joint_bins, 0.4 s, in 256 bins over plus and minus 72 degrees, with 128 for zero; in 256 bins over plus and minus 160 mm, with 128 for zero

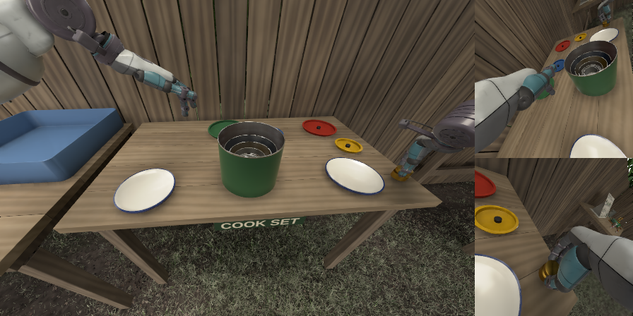R joints -41 90 75 112 52 -81 79, 643 -642 51, 0 -3 -100, 60 -80 2, 37, tips 22 23 153, 34 80 155, 8 80 155. L joints 129 57 -72 109 96 -72 4, 722 175 240, 0 1 -100, -64 76 0, 0, tips 73 -128 91, 30 -112 155, 6 -160 147. Torso joints 279. Base. Head -4 39. Camera 263 -6 439, 77 -5 -63, -7 -100 0

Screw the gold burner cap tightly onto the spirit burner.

132 119 126 122 153 164 58 46 128 128 128 128 128 128 128 128 128 128 128 128 128 128 128 128 0 128 128 128 128 128 128 128 128 128 128 128 128 128 128 128
